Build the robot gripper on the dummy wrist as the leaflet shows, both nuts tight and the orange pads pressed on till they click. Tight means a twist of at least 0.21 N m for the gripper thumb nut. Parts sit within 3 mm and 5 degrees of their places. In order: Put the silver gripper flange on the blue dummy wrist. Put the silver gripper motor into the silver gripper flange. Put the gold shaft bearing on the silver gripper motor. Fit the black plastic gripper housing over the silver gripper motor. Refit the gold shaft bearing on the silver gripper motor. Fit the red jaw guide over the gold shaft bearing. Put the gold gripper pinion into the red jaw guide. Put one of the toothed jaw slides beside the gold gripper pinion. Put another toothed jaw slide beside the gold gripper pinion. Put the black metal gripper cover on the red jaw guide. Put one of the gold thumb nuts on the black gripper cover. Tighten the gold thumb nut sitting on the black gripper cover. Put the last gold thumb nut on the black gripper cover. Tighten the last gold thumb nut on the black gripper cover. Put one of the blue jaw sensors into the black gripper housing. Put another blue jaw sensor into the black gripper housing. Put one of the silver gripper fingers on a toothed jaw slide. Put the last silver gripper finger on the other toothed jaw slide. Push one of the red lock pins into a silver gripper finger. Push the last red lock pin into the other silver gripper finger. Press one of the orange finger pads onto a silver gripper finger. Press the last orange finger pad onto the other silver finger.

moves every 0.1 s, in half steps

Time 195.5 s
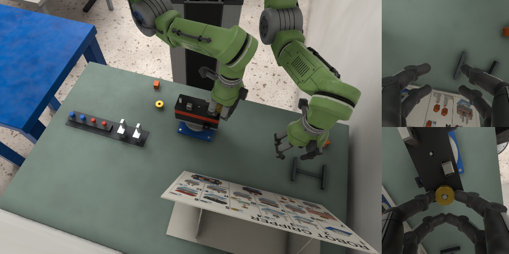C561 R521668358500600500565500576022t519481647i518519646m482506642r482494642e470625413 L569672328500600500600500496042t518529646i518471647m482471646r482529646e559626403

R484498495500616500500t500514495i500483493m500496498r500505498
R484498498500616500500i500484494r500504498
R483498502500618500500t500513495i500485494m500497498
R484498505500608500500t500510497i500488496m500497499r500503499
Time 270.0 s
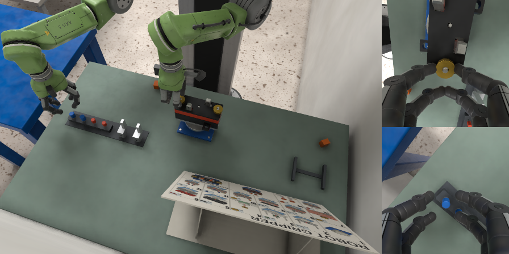C561 R394680373500600500588500548029t519477646i518522646m482522647r482477647e439624436 L485668371500600500476500403021t519518646i518481646m482495642r482505643e540626421

L504500505500532500500m500522487r500477487
L505498506500532500500
L505498506500534500500
L504500505500526500500
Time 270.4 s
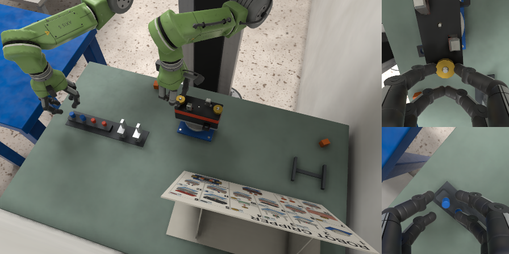C561 R394680373500600500588500548029t519477646i518522646m482522647r482477647e439624436 L485668372500600500453500412021t519518646i518481646m482495642r482505643e541625422

L503498502500512500500
hold
hold
Lt499481492i500527488m500517491r500483490
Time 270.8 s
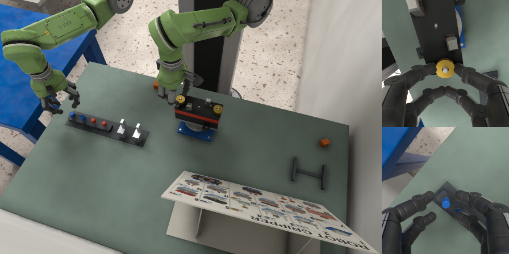C561 R394680373500600500588500548029t519477646i518522646m482522647r482477647e439624436 L485668372500600500449500414021t519518646i518481647m482495642r482505643e541625422

L503498500500496500500t500494498i500510497m500506497r500494497
L501498498500476500500t500501500i500499500m500499500r500501500
L499498494500454500500t500501500m500499500r500501500
L499498492500444500500t500501500i500498500m500499500r500501500
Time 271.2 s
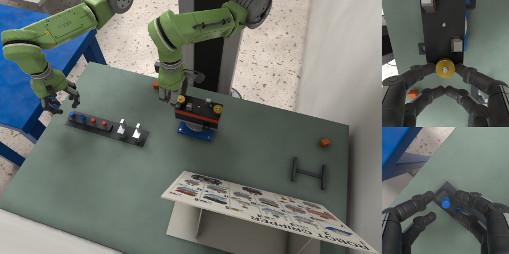C561 R394680373500600500588500548029t519477646i518522646m482522647r482477647e439624436 L485668371500600500471500404026t519521647i518478647m482493643r482507644e540625421

L501500493500440500500t500502500i500499500m500498500r500502500
L501500493500440500500t500505500i500496500m500492501r500508501
L501500493499446502500t500508500i500493499m500485502r500516502
L501498496499468502500t500505500i500495500m500485503r500516503
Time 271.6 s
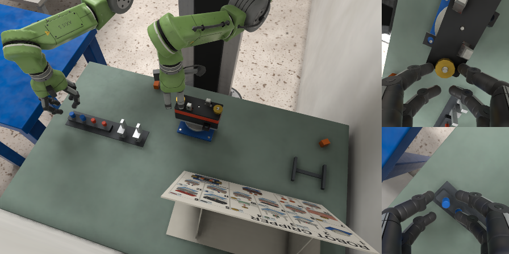C561 R394680373500600500588500548029t519477646i518522646m482522647r482477647e439624436 L485668369500600500512500401037t519527647i518474647m482483645r482517645e539627420

L503498500500488500500t500501500i500499500m500488502r500512502
Li500501500
hold
L502500501500502500500t499497500i500503500m500502501r500497500
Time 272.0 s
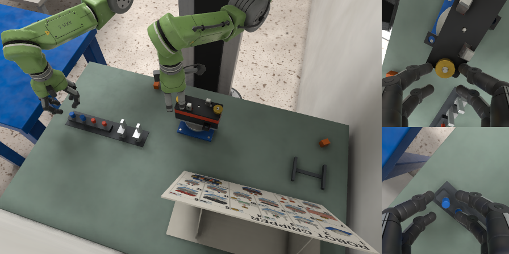C561 R394680373500600500588500548029t519477646i518522646m482522647r482477647e439624436 L485668369500600500514500401037t519526647i518473647m482475646r482525646e539627420

L502498504500506500500t499492500i500508500m500508501r500491500
L502498504500510500500t500488500i500512500m500511500r500488500
Lt500488500i500512500m500511500r500490500
Lt500494498i500510497m500509497r500492497
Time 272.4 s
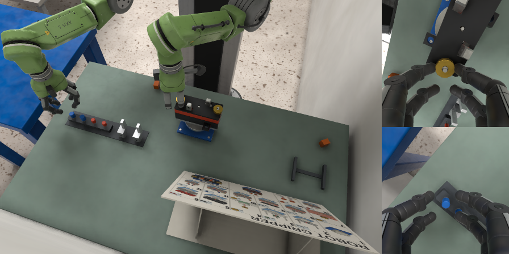C561 R394680373500600500588500548029t519477646i518522646m482522647r482477647e439624436 L485668369500600500510500400024t518519648i518479648m482485647r482514646e539627420

L503502502t500486493i500523489m500518491r500483491
Lt500479489i500532483m500524486r500476486
Lt500479490i500529485m500519489r500482490
L502500501500502500500t500478489i500531484m500517490r500483491
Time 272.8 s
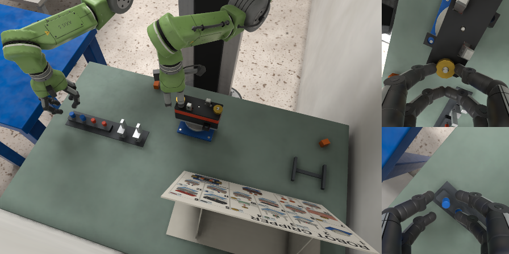C561 R394680373500600500588500548029t519477646i518522646m482522647r482477647e439624436 L485668369500600500509500400022t518519646i518481646m482495641r482505641e539627420

L502498504500514500500t500478489i500532483
L502498507500526500500m500517490r500483490
L502498507499532502500
L502498507499534502500
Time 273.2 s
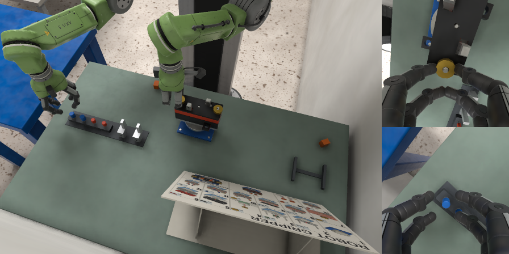C561 R394680373500600500588500548029t519477646i518522646m482522647r482477647e439624436 L485668370500600500490500401021t519519646i518481646m482494641r482505641e540627420

L502498507500534500500
L504498505500532500500
L502498504500520500500
hold
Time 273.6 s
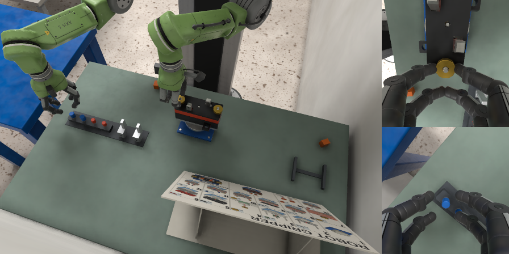C561 R394680373500600500588500548029t519477646i518522646m482522647r482477647e439624436 L485668371500600500472500404021t519519646i518481646m482494641r482505641e540626421

hold
hold
Lt500488496i500517494m500509496r500491496
L503496500500498500500t500501500i500501500m500501500r500499500
L501498498500484500500i500499500m500499500r500501500
